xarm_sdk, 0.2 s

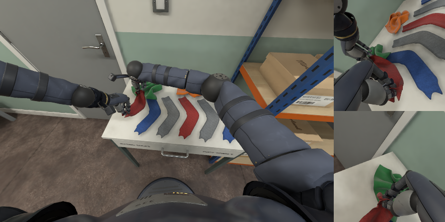R 641 119 902, 1 0 -100, 98 20 1, 0, tips 16 37 125, 22 50 126, 7 49 126, -12 47 121, -28 49 109. L 485 166 903, 3 -2 -100, -79 62 -3, 0, tips 15 -37 125, 22 -50 126, 5 -48 126, -12 -47 122, -28 -49 109. Base. Head -5 52. Camera 125 -6 1348, 61 -5 -79, -9 -100 0
right.set_servo_cartesian([641.2, 118.7, 902.1, 179.3, -0.1, 101.4])
right.set_gripper_position(0)
right.move_thumb(15.9, 36.9, 125.0)
right.move_index(21.6, 50.1, 125.6)
right.move_middle(6.9, 49.2, 126.3)
right.move_ring(-12.5, 46.8, 121.2)
right.move_little(-27.6, 49.3, 109.1)
left.set_servo_cartesian([485.2, 165.9, 902.8, -178.1, 0.1, -128.2])
left.set_gripper_position(0)
left.move_thumb(15.3, -37.1, 125.0)
left.move_index(21.9, -50.1, 125.6)
left.move_middle(5.2, -48.3, 125.8)
left.move_ring(-12.4, -46.5, 122.0)
left.move_little(-27.5, -48.9, 109.0)
base.move(0.0, 0.0, 0.0)
head.move(-5.0, 52.0)

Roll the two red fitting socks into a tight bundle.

right.set_servo_cartesian([641.2, 118.5, 902.1, 179.3, -0.1, 101.4])
right.move_thumb(19.9, 75.6, 104.5)
right.move_index(18.4, 27.5, 114.7)
right.move_middle(4.8, 36.9, 119.2)
right.move_ring(-12.4, 47.1, 121.6)
right.move_little(-27.7, 49.7, 109.0)
left.set_servo_cartesian([485.3, 165.6, 902.8, -178.1, 0.1, -128.2])
left.move_thumb(19.8, -75.8, 104.6)
left.move_index(18.8, -28.6, 114.3)
left.move_middle(4.9, -36.8, 119.4)
left.move_little(-27.5, -49.1, 109.1)
base.move(0.0, 0.0, -0.1)
head.move(-4.9, 52.0)
